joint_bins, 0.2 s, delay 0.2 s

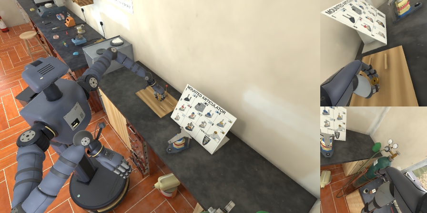R joints 92 54 -66 126 -109 98 -113, 473 -188 1169, 0 0 -100, 100 0 0, 96, tips 15 -12 123, 21 106 124, 4 106 125, -13 107 122, -28 104 102. L joints 22 97 -56 94 107 -20 -18, 433 556 895, 0 0 -100, -100 10 0, 17, tips 15 -31 124, 25 -62 126, 5 -64 125, -10 -40 61, -21 -40 55. Torso joints 737. Base. Camera 780 -496 1973, -21 65 -73, 95 30 -1

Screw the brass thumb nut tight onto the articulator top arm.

128 128 128 128 128 128 128 255 128 128 128 128 128 128 128 128 128 128 128 128 128 128 128 155 128 111 142 66 105 212 5 128 128 128 128 128 128 128 128 128 128 128 128 128 127 127 128 128 128 128
